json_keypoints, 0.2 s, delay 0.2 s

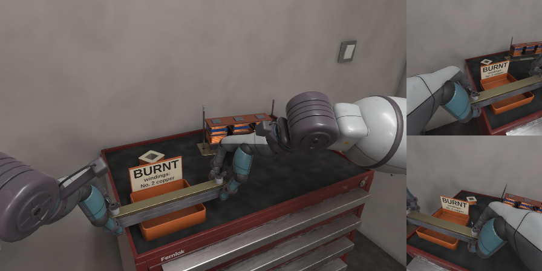R 730 122 60, -7 42 -90, 98 20 2, 9, tips 22 38 153, 23 80 155, 9 55 79. L 685 358 59, 11 -41 -90, -98 -19 -3, 10, tips 22 -37 153, 24 -79 155, 8 -56 79. Camera 235 292 455, 86 -23 -45, -25 -97 0
{"right": {"points": [737.8, 71.7, 168.0, 715.6, 119.5, 59.2, 744.3, 125.3, 59.8], "thumb": [21.9, 38.1, 152.9], "index": [23.3, 80.1, 154.5], "middle": [8.6, 55.4, 78.9]}, "left": {"points": [672.4, 407.4, 167.6, 670.5, 354.8, 58.7, 700.0, 360.6, 59.5], "thumb": [21.8, -36.8, 153.4], "index": [23.9, -78.5, 155.4], "middle": [8.5, -56.0, 78.9]}}

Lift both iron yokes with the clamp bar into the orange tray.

{"right": {"points": [736.6, 71.1, 167.6, 719.1, 119.9, 58.9, 738.7, 123.9, 59.4], "thumb": [26.3, 62.2, 144.8], "index": [26.3, 57.0, 146.5], "middle": [8.6, 55.5, 78.9]}, "left": {"points": [671.0, 407.8, 166.8, 674.2, 356.2, 58.0, 693.8, 360.0, 58.7], "thumb": [26.4, -63.9, 144.4], "index": [28.1, -51.0, 145.3], "middle": [8.5, -56.1, 78.8]}}
